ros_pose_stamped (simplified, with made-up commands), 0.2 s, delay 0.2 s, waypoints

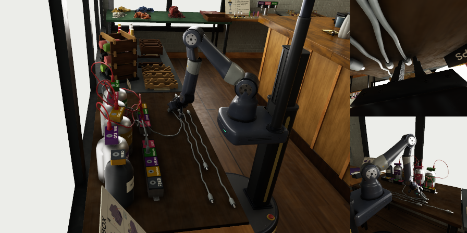R 386 -298 18, 24 -66 -71, 94 34 0, 25. Base. Camera 698 1295 891, -18 -85 -49, -98 17 6
pose: {position: {x: 0.3861, y: -0.2977, z: 0.0185}, orientation: {x: 0.532, y: 0.756, z: -0.217, w: 0.313}}
gripper: {position: 0.0251}
base: {forward: 0.0000, left: 0.0000, turn_left: 0.000}

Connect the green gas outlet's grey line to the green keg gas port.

pose: {position: {x: 0.3859, y: -0.2985, z: 0.0142}, orientation: {x: 0.533, y: 0.755, z: -0.223, w: 0.311}}
base: {forward: 0.0004, left: -0.0002, turn_left: 0.000}
